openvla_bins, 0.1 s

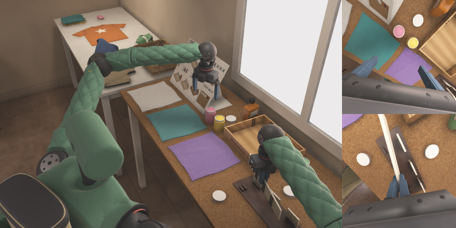R 343 246 1206, 4 81 58, 99 -13 12, 5. L 164 -103 1537, 4 81 59, 76 36 -54, 110. Base. Camera 1057, -4 -81 -59

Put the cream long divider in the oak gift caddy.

129 124 132 129 140 136 0 128 128 128 128 128 128 255 128 128 128
